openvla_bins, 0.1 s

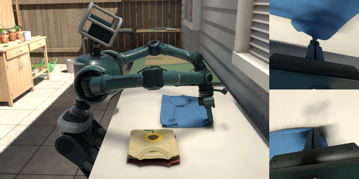R 369 140 1370, 21 94 28, -8 30 -95, 3. L 447 2 1661, 45 86 23, 9 -30 95, 3. Base. Camera 1387, -3 -95 -30

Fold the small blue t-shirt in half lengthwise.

125 126 128 128 129 124 4 122 123 127 126 129 126 3 128 128 128
